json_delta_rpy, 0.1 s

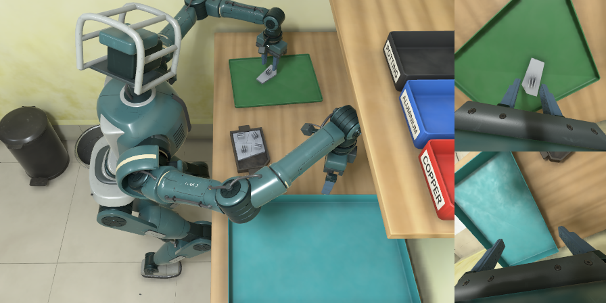R 531 -269 259, 0 0 -100, 35 94 0, 110. L 481 339 75, 0 -1 -100, -68 74 -1, 41. Base. Camera 210 -811 1183, 5 56 -82, 100 -9 0

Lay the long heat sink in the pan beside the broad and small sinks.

{"left": {"position": {"x": 0.3, "y": 2.4, "z": -4.0}, "rotation": {"roll": -0.1, "pitch": 0.1, "yaw": 0.5}}}
